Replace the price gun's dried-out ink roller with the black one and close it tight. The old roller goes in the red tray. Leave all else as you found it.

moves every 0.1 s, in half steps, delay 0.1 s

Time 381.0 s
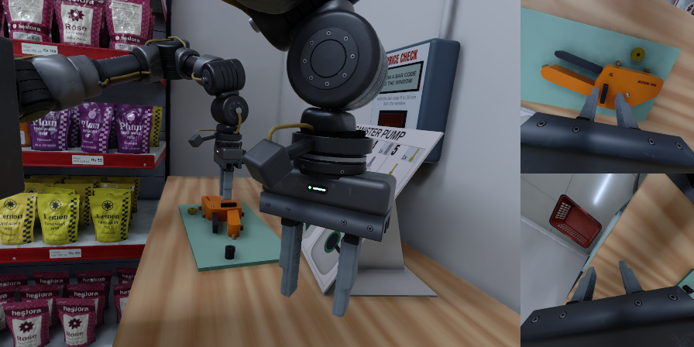C512 R520546318500600500414500551042e472464280 L487556440500600500466500594029e441468478

hold
hold
L500500500
hold
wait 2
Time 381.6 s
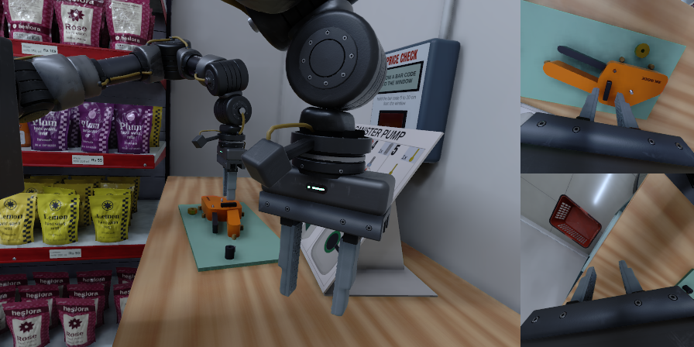C512 R520545318500600500414500551042e472464280 L488556440500600500466500594029e443468476

hold
hold
L500500500
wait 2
L500516500
L500530500
L499532502
L499520502
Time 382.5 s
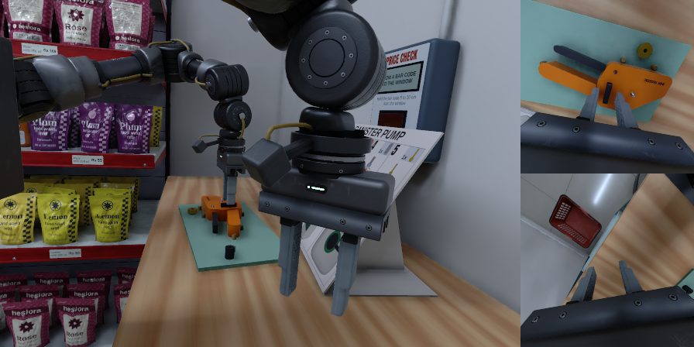C512 R520546318500600500414500551042e472464280 L488560440500600500466500594029e444470477

L500508500
hold
hold
L500500500500500500478
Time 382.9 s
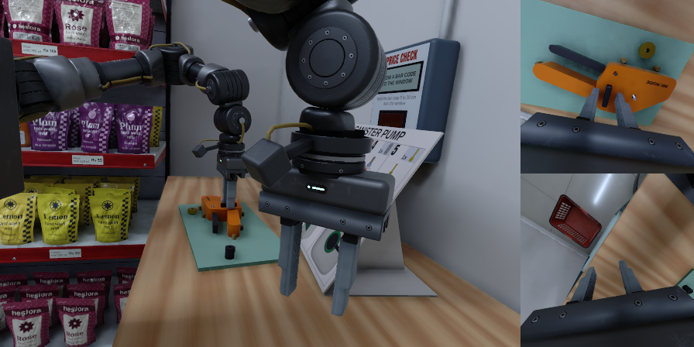C512 R520545318500600500414500551042e472464280 L488561440500600500466500594029e444471477

L500500500
hold
hold
hold
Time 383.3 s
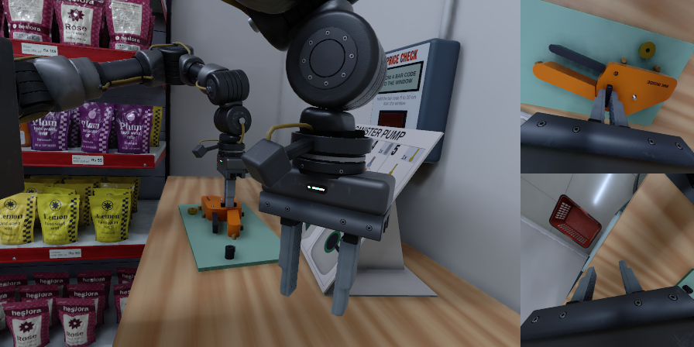C512 R520545318500600500414500551042e472464280 L488561440500600500466500594009e444471477

hold
L500484500500500500497
L500470500
L500456500
L496452505
L487458530e473480513
